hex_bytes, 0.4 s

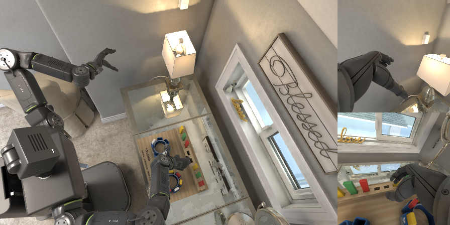R 144 1108 252, 15 87 47, 95 0 -30, 30, tips 12 18 104, 20 60 105, 5 61 105, -8 34 56, -18 32 50. L -210 846 664, 71 62 34, 19 29 -94, 81, tips 13 10 103, 18 -89 104, 3 -90 105, -11 -90 102, -24 -88 86. Base. Camera 2045, 6 91 42, 100 -6 0

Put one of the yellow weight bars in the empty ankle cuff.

791A417FE9BA8075139E98008008008008008008008008008008008008008008008038047FF800800800000800800800800800800800800800800800800800800800800800800
